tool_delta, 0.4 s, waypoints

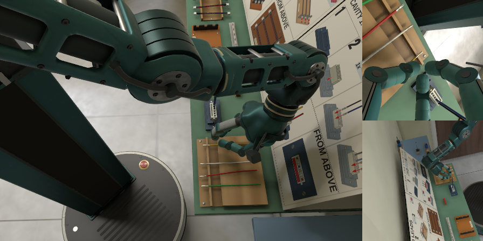R 64 567 256, -64 77 8, -39 -41 83, 8, tips 0 -13 152, 11 6 152, -11 6 153. Base. Camera 1409, -5 88 47, 100 5 0

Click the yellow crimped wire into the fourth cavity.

R499498502500500500501t500500500i500500500m500501500 B500500500
